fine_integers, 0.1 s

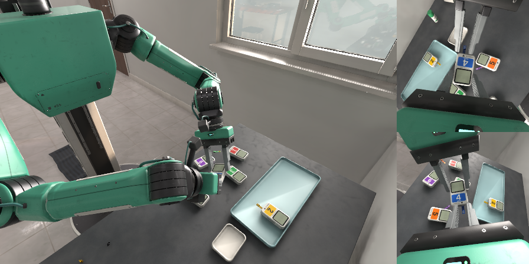R 673 130 118, -4 70 -71, 85 39 34, 20. L 639 193 109, 47 -25 -85, -85 -39 -35, 44. Camera 902 -141 589, -57 53 -63, 70 72 -2
67299,13002,11794,-12509,-22653,-9001,2008,63880,19331,10942,-24241,16954,-8402,4387

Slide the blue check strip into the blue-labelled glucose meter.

67427,12688,11785,-12508,-22648,-9007,2008,63725,19650,10935,-24241,16949,-8401,3012
